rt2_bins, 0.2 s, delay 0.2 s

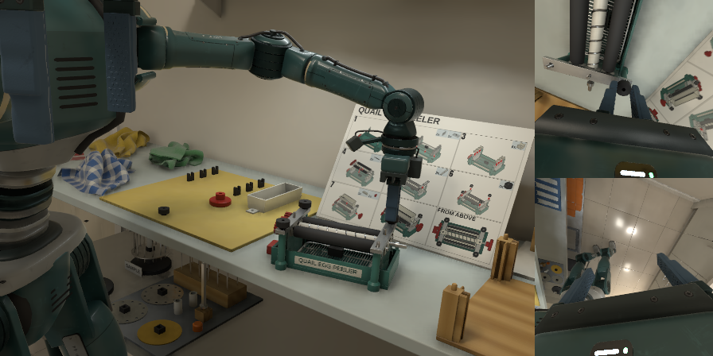R 303 -373 1243, 0 0 -100, 0 -100 0, 110. L 584 286 958, 1 0 -100, 19 98 0, 24. Base. Camera 481 -707 1304, -14 95 -28, 99 16 4

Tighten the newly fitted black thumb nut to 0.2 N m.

0 128 128 128 128 128 128 0 128 128 128 128 128 211 174 128 128 128
